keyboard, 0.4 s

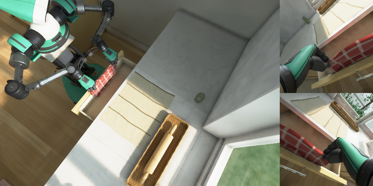R -359 1128 488, 0 100 0, 83 1 -55, 0, tips 15 39 125, 21 52 126, 4 52 126, -12 47 122, -27 49 109. L -232 1129 676, 0 100 -1, -84 1 54, 0, tips 14 -36 125, 21 -49 125, 4 -50 125, -13 -47 122, -28 -49 109. Base. Camera 2082, -2 93 36, 100 2 0

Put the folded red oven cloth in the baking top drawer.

R> d34 f60 s23 k1 l1 L> d34 f60 s22 l1
